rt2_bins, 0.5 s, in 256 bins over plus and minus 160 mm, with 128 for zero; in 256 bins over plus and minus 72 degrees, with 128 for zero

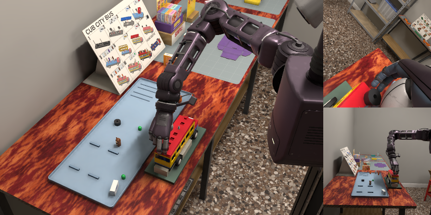R 398 -125 122, 0 -1 -100, 17 98 -1, 32, tips 13 17 105, 20 61 105, 5 61 105, -9 34 55, -18 33 50. Base. Camera 332 675 987, 7 -75 -66, -100 -10 0

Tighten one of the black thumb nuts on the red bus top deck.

0 128 128 128 128 128 218 154 128 128 128 128 128 128 128 128 128 128 128 128 128 128 128 128 128 128
